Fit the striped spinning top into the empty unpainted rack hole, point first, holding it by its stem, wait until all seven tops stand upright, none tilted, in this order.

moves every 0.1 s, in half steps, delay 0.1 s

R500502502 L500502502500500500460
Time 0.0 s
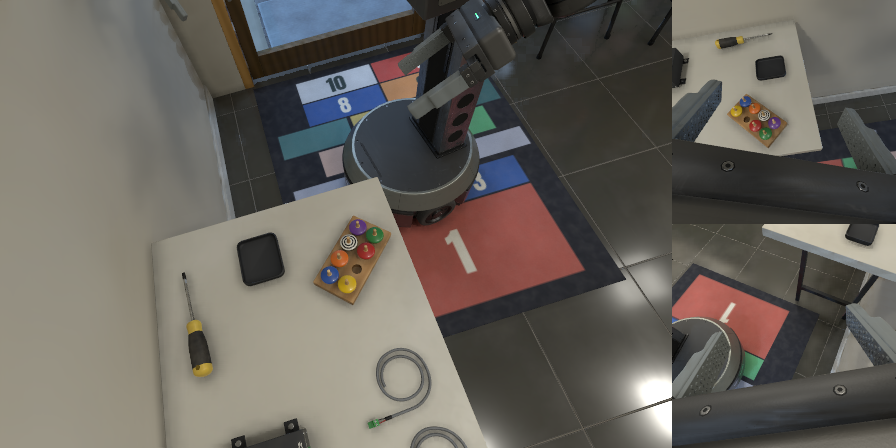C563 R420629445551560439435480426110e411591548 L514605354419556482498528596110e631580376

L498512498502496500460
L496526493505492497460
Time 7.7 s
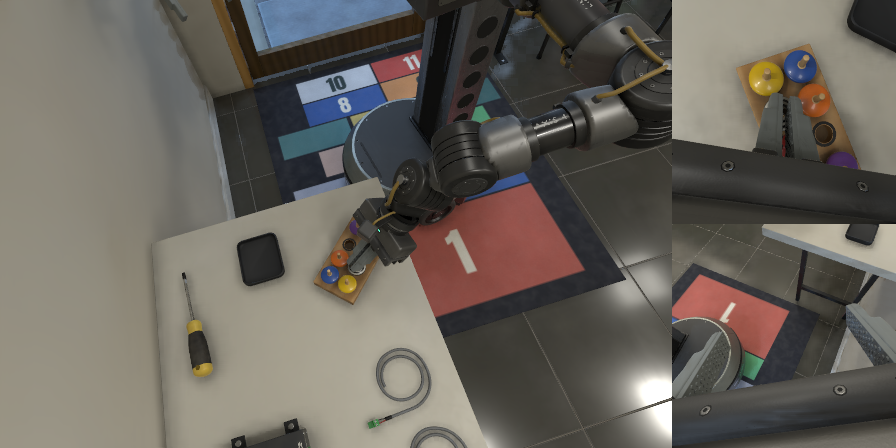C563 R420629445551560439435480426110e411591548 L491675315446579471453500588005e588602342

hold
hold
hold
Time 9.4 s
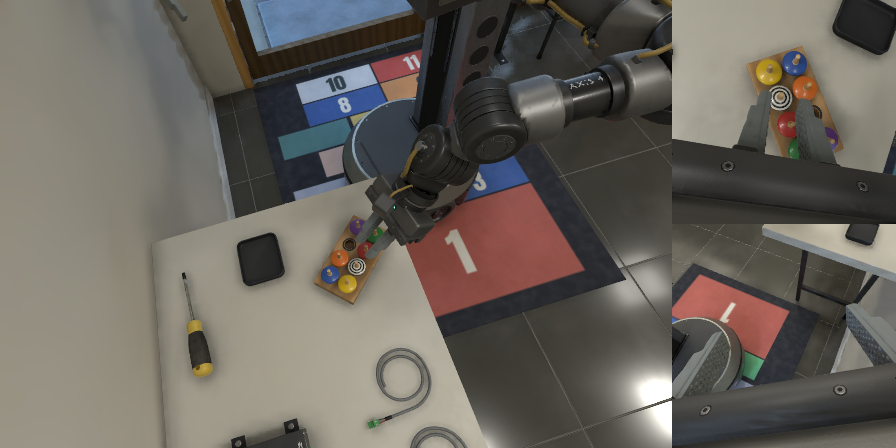C563 R420629445551560439435480426110e411591548 L499656320446579471453500588024e599592347

L539446522e540466526
L528464517e526476519
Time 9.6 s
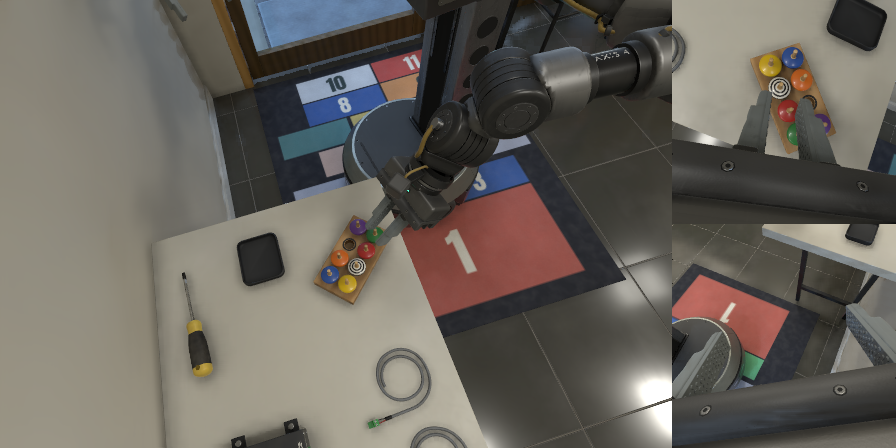C563 R420629445551560439435480426110e411591548 L505648322446579471453500588024e603588350

L515482511e517488511
L505492505e507496505
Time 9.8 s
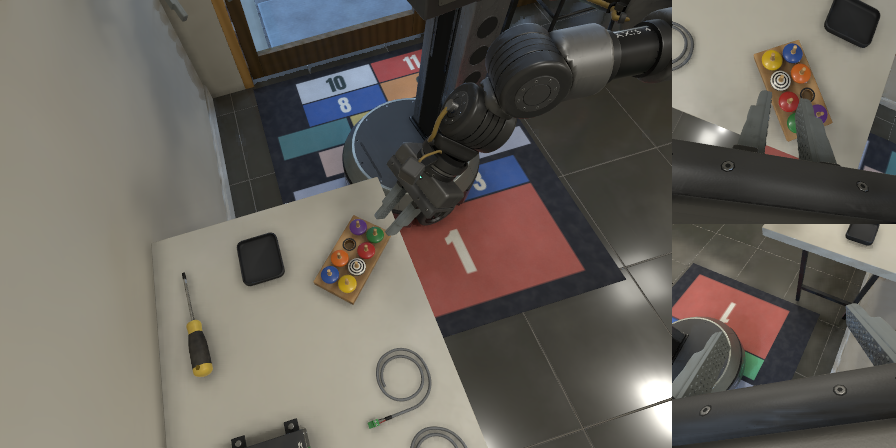C563 R420629445551560439435480426110e411591548 L507646323446579471453500588024e605587351

Le500500500
hold
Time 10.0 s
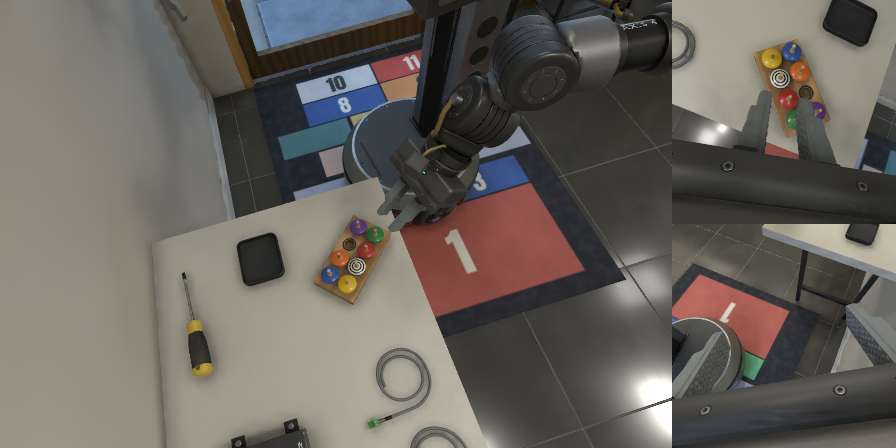C563 R420629445551560439435480426110e411591548 L507646323446579471453500588024e605587351

hold
hold
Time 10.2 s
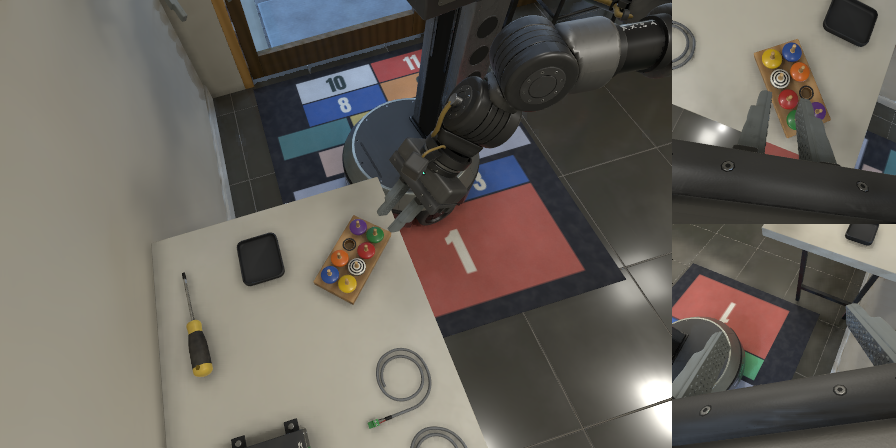C563 R420629445551560439435480426110e411591548 L507646323446579471453500588024e605587351

hold
hold
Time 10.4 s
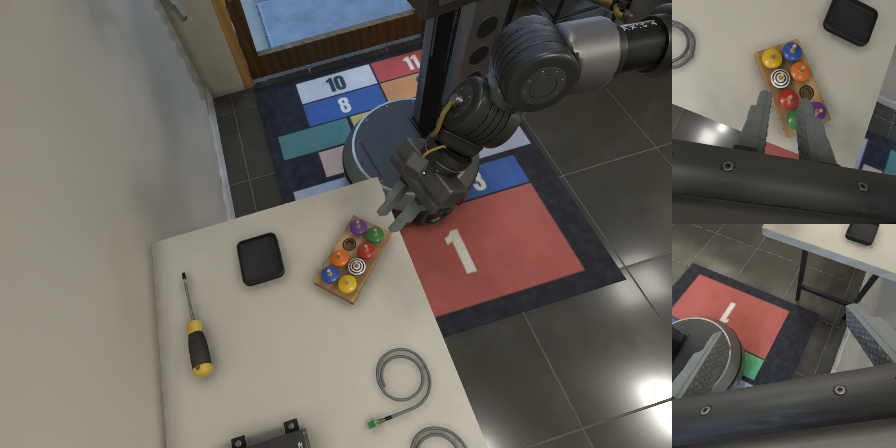C563 R420629445551560439435480426110e411591548 L507646323446579471453500588024e605587351

hold
hold
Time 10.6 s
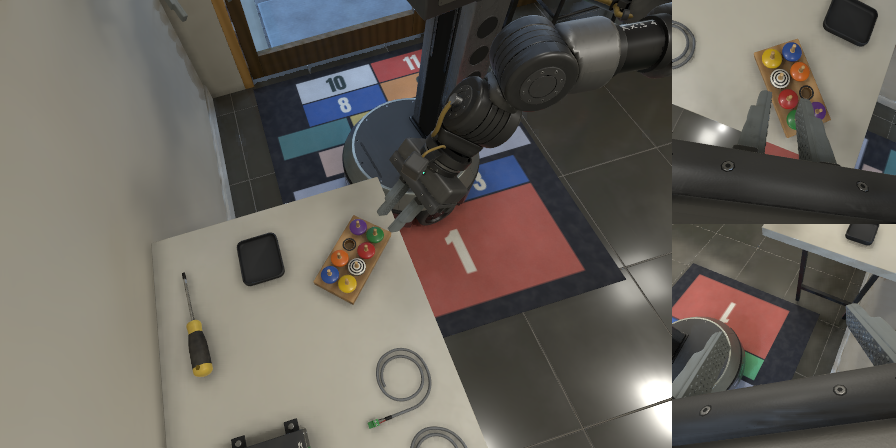C563 R420629445551560439435480426110e411591548 L507646323446579471453500588024e605587351

hold
hold
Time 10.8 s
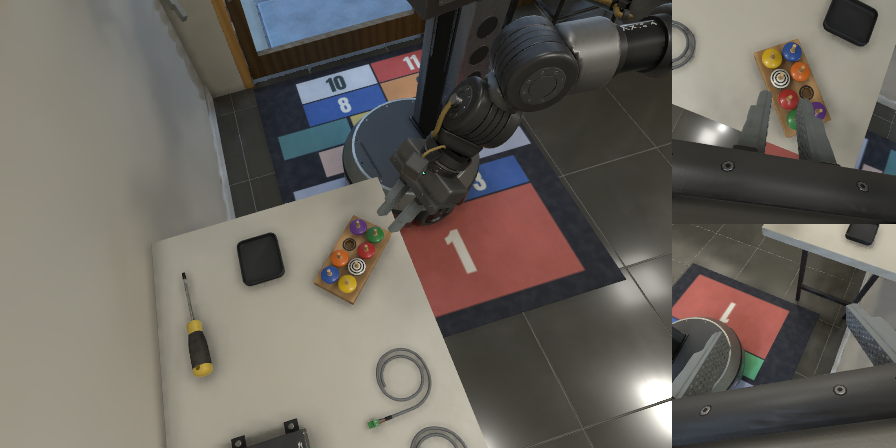C563 R420629445551560439435480426110e411591548 L507646323446579471453500588024e605587351

hold
hold
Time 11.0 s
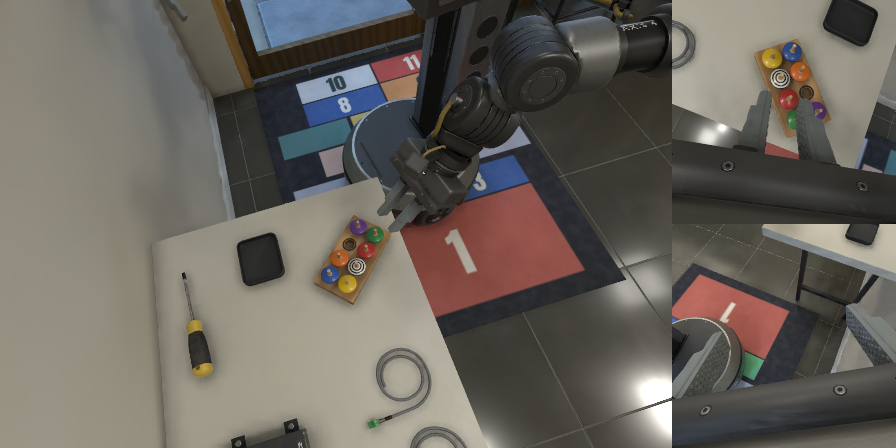C563 R420629445551560439435480426110e411591548 L507646323446579471453500588024e605587351

hold
hold
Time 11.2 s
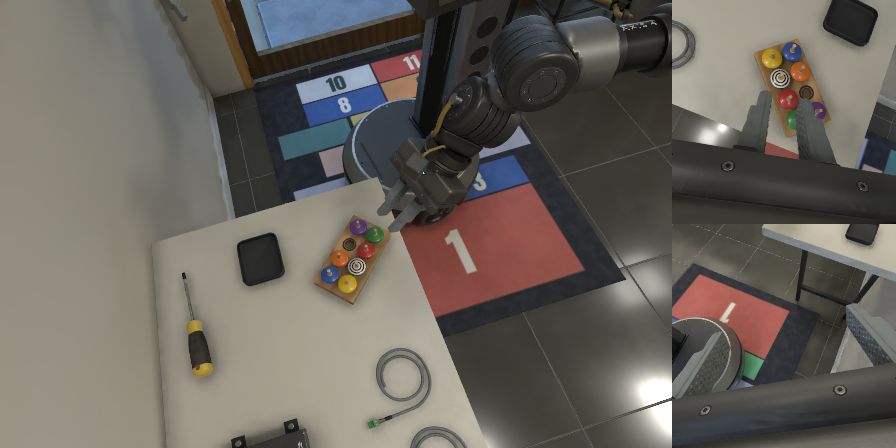C563 R420629445551560439435480426110e411591548 L507646323446579471453500588024e605587351

hold
hold
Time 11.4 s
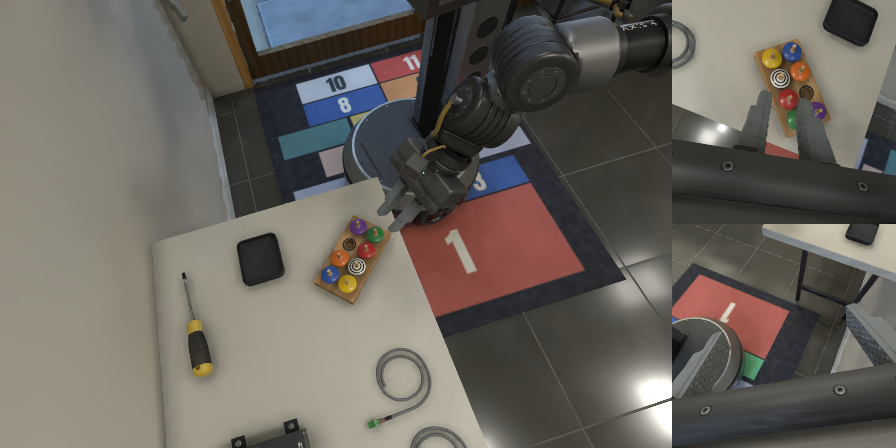C563 R420629445551560439435480426110e411591548 L507646323446579471453500588024e605587351

hold
hold
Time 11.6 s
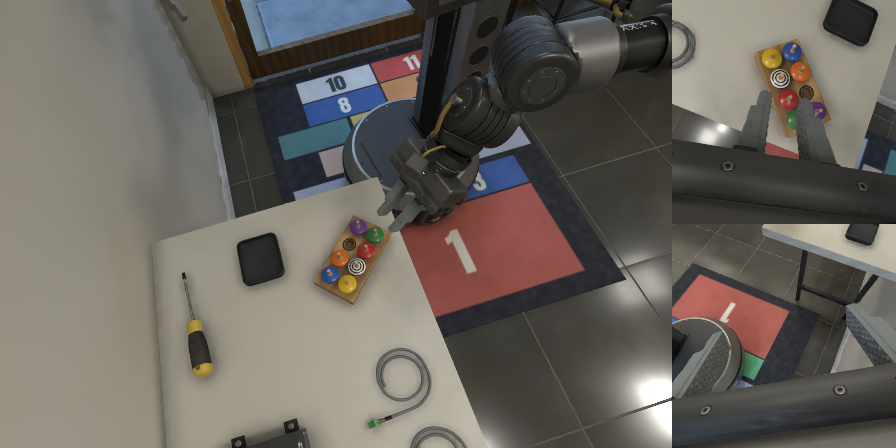C563 R420629445551560439435480426110e411591548 L507646323446579471453500588024e605587351

hold
hold
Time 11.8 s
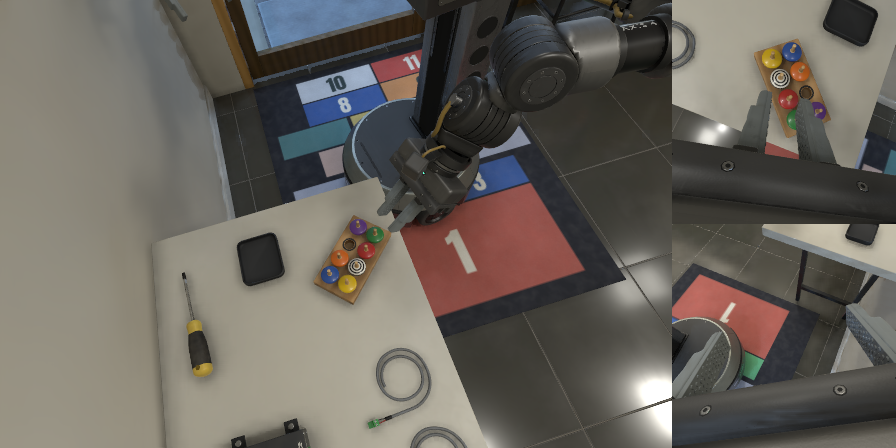C563 R420629445551560439435480426110e411591548 L507646323446579471453500588024e605587351

hold
hold
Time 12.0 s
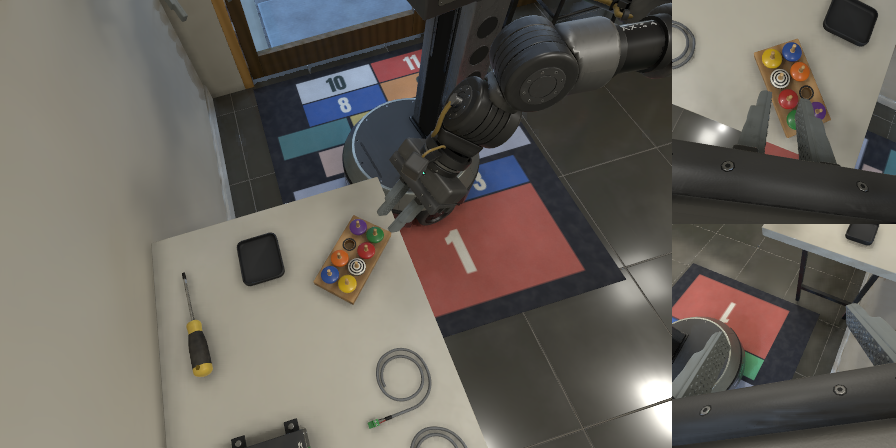C563 R420629445551560439435480426110e411591548 L507646323446579471453500588024e605587351

hold
hold
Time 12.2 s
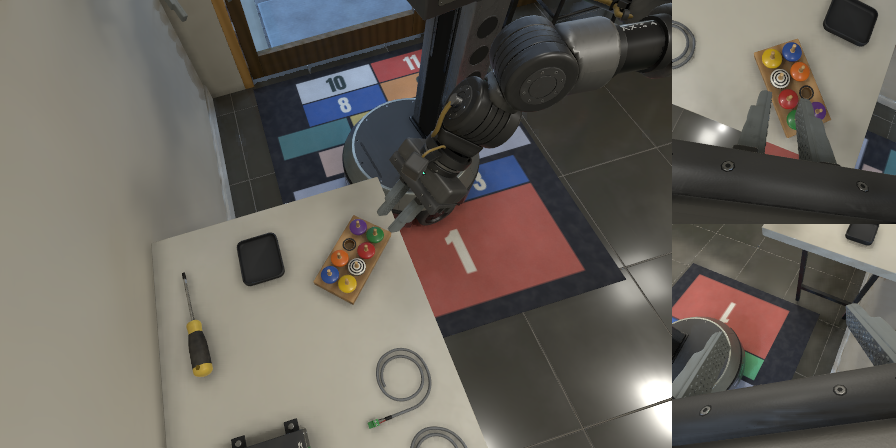C563 R420629445551560439435480426110e411591548 L507646323446579471453500588024e605587351

hold
hold
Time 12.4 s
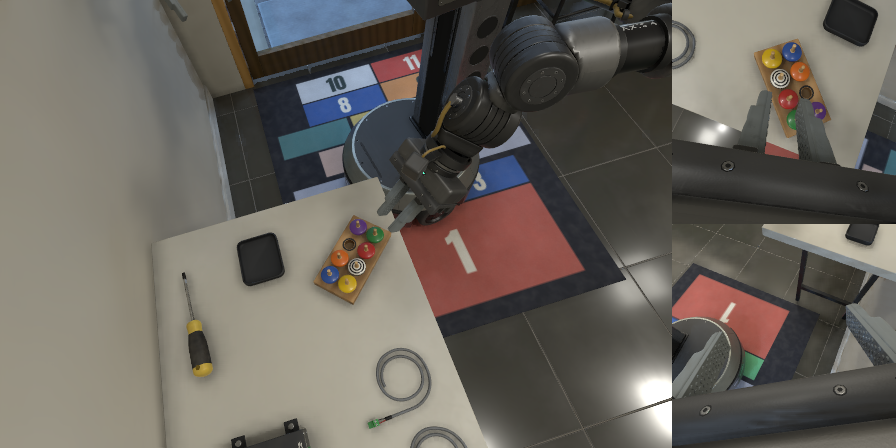C563 R420629445551560439435480426110e411591548 L507646323446579471453500588024e605587351

done
